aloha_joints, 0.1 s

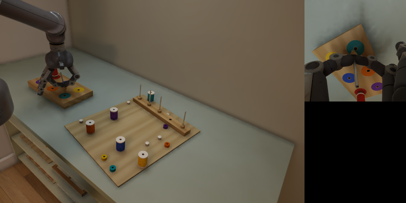R joints -73 79 -64 102 62 74 173, 544 242 89, 0 0 -100, -79 62 0, 0, tips 0 -15 157, 30 99 175, 0 9 160, -30 99 175. Torso joints 897. Base. Camera -55 -521 606, 76 37 -53, 49 -87 8
[-1.269, 1.378, -1.125, 1.773, 1.087, 1.298, 3.013, 0.00, 0.000, -0.015, 0.157, 0.030, 0.099, 0.175, 0.000, 0.009, 0.160, -0.030, 0.099, 0.175, 0.897, 0.000, 0.000, 0.000]

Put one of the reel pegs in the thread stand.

[-1.269, 1.404, -1.119, 1.763, 1.119, 1.300, 3.008, 0.00, 0.000, -0.011, 0.155, 0.030, 0.099, 0.175, 0.000, 0.001, 0.156, -0.030, 0.099, 0.175, 0.897, 0.000, 0.000, 0.000]
